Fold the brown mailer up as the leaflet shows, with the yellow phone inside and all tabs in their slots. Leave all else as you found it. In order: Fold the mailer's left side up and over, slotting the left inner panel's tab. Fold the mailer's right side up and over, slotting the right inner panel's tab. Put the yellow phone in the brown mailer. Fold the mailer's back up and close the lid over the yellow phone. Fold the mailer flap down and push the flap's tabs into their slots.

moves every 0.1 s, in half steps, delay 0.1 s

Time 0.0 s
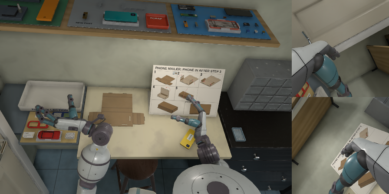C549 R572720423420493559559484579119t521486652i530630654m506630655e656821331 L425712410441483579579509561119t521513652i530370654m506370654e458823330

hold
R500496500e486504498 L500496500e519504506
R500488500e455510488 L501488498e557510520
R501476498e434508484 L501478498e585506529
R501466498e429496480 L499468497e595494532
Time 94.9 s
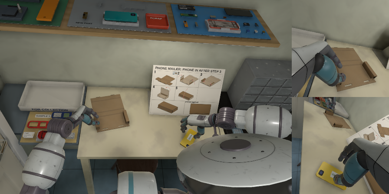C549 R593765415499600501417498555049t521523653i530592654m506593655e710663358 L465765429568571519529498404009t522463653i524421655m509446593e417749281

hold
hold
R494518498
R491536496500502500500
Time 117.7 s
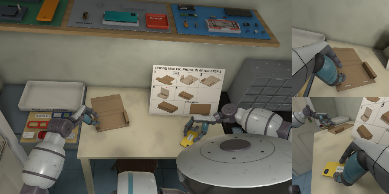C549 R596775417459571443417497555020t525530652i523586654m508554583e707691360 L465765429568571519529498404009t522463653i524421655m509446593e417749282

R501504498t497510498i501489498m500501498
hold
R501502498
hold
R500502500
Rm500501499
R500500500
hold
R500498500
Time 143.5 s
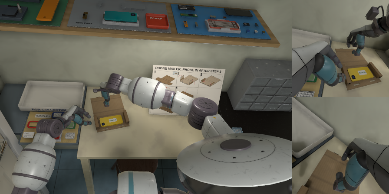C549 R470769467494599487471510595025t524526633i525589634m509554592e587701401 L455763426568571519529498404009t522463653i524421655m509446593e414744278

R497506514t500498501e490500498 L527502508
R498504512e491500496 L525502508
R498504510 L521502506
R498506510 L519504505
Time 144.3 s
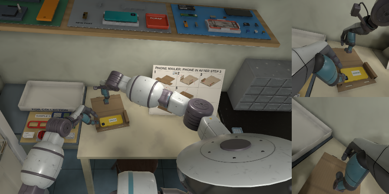C549 R469771472493599486471511595027t524526633i525591635m509554593e582701400 L464764429568571519529498404009t522463653i524421655m509446593e416748281

R496506509
R498506510
R498506510t500498500i499501500
R496506509i499502500
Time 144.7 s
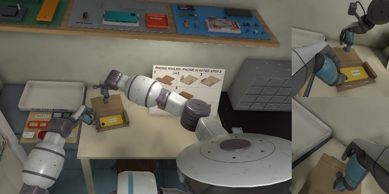C549 R468772474494599485470512595027t524526633i525591635m509554593e579701399 L465765429568571519529498404009t522463653i524421655m509446593e417748282

R496504509
R497502507i500501500
hold
hold
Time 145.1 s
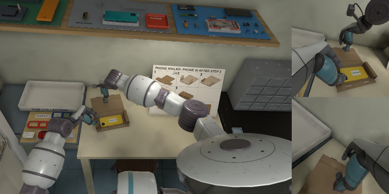C549 R468773476494599485471512595029t524524633i524593635m509554593e576702398 L465765429568571519529498404009t522463653i524421655m509446593e417748282

hold
R499514504 L496510499
R498526506 L493520497500498500500
R499530504 L493522497
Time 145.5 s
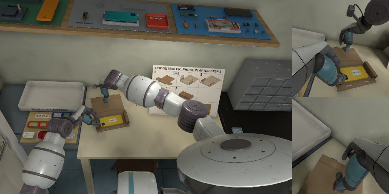C549 R468775477494599485470512595029t524524633i524593635m509554593e576702398 L464766429568571519529498404009t522463653i524421655m509446593e417748281

R499522502 L496516499
R500518500 L500512500
R500514500 L504512500
R500510500 L504514500
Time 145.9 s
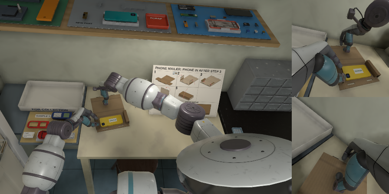C549 R467780477494599485470512595029t524524633i524593635m509554593e574704396 L463769429568570520530498405008t523463653i524421655m509446593e418749280

R499510502 L504514501t498501500i499499500
L504514501
R500508500498500499500 Lt497502500
Lt496502500
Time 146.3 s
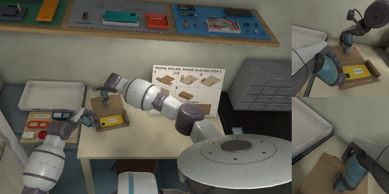C549 R467780477493599486471512595029t524524633i525592634m509554593e573705396 L464769429568570520530499405008t523462653i524421655m509446593e418749280

hold
hold
R501506496 L504516501t495502501
R503504493 Li499498501
R504504489
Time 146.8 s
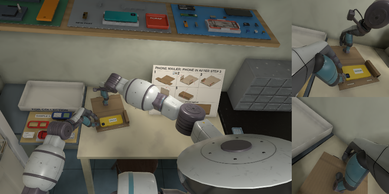C549 R468780476493599486470512595029t524524633i525593634m509554593e574705396 L464769429568570520530499405008t523463653i524421655m509446593e418750280

R504504489e517496507 Lt494502500
R504504491i500500502
R504506491i500497501 Lt493503500
Li498497500
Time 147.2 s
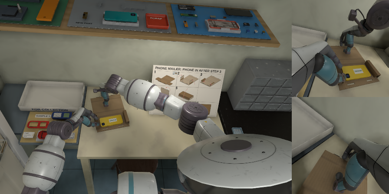C549 R468780474493599486470511595031t524524633i524597636m509554593e577705397 L464769429568570520530499405008t523463653i523422655m509446593e418749280

Ri500494500
Ri500493499 Lt493503500i499496500
Ri500492499 Lt492503500
Ri500491499
R501504498i501490499
R500498500i501490498 Lt491503500
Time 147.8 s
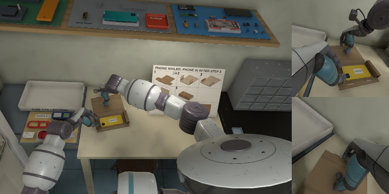C549 R469780474493599486470511595031t524524633i524597636m509554593e578705397 L464769429568570520530498404009t523463653i523421654m509446593e418749281

R498494499i501489498
R497488497i501490497 Li498497501
R498486495i501490497
R497488497i501490497 Lt497498499i500501500
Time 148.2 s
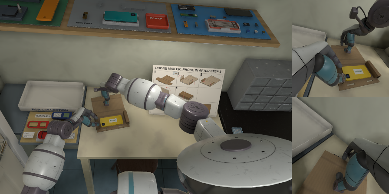C549 R469778475494599485471512595030t524524633i524595636m509554593e578704398 L464769429568570520530498404010t522464653i523420655m509446593e418749281

R495496502i501490497 Lt499493499i501505499m500500497
R492504510i501490497 L503518499m500501496
R492512510 Lt499494499m500500496
R495518507 Lt498498499i500502499m500500496
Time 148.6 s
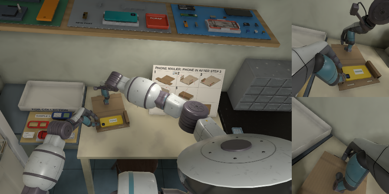C549 R469777476494599485471512595028t524524633i525589635m509554593e576703397 L464769429568570520530498405006t524461653i524423654m509446590e418750280

R497520501i500498499 Li499501500m500500496
R497518497i500500499 Lt497500500i499500500m500499498
R499512491i499501500 Lt497501500
R502506488i499501500 Li499499500m500500502
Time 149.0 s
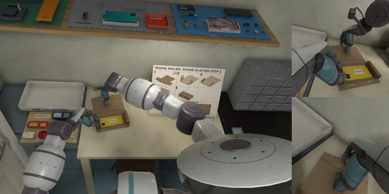C549 R468780476494599485471513595027t524524633i525587634m509554593e574705396 L464769429568570521530499405005t524460653i524423654m509446586e418750280

R502502488i499500500 Lm500500503
R502504490i499499500
R500504494i500498500 Lm500500502
R500502496i500497500 Li499500500
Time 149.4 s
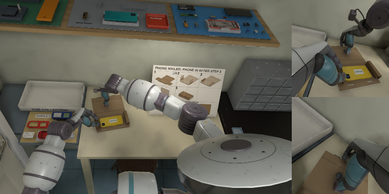C549 R469780475494599486471512595029t524524633i524593635m509554593e577705397 L464769429568570521530499405006t524461653i524423654m509446588e418750280

R499498497 Lt497500500m499500500
R498492499 Li499501500m500500499
R498484499500500500500i500495499 Lm500500498
R499476497504500501500e515484510
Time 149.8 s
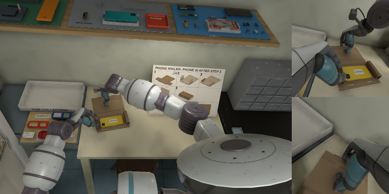C549 R469779474494599485470512595030t524524633i524594635m509554593e577705397 L464769429568570520530499404006t524461653i524423654m508446589e418750280

R500464494506500502500e528480515 Li499500500
R502456488507500503500e535480516 Lt497500500i499499500
R502470490i500495499 Lt497501500m500500501
hold
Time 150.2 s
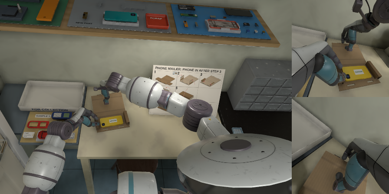C549 R469772474492599490471508595030t524524633i524593635m509554593e582702400 L464769429568570520530499404006t524461653i524423654m509446587e418750280

Lm500500502
Lt498500500
Lt498499500i500501500m500500499
R499500497 Lt498498500i500502500m500500497
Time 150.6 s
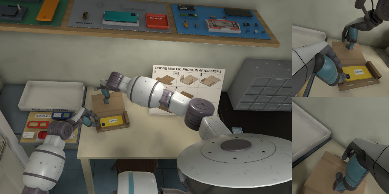C549 R469770473492599490471507595029t524524633i524593635m509554593e583701400 L464769429568570520529499404006t524461653i524423654m509446589e418750280

R501498496500504500500i500495498 Lm500500496
R507494494500506500500
R509482488502504501500 Lt497499500i499500500
R507468481507502503500 Lt497500500i499499500m500500501
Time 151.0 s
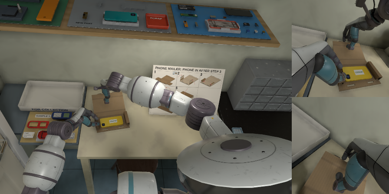C549 R470769473492599491473507596029t524524633i524593635m509554593e584701400 L464769429568570520530499404005t525461653i525424654m509446585e418750280

R506460472514500503500 Li499498500m500500502
R507456464519500505500 Lt497501500m500500503
R510454459523500507500i500501501e559486514
R513458456525498508500i499504501e558488512 Lt497502500m500500502
